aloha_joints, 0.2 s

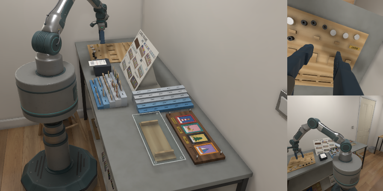R joints -61 47 82 5 44 52, 339 597 111, 0 13 -99, -10 99 13, 61. Torso joints 194. Base. Camera 329 -1665 974, 13 84 -52, 99 -14 3
[-1.070, 0.827, 1.429, 0.090, 0.772, 0.907, 0.67, 0.194, 0.000, 0.000, 0.000]

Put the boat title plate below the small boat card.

[-1.134, 0.966, 1.196, 0.090, 0.854, 0.977, 0.67, 0.194, 0.000, 0.000, 0.000]
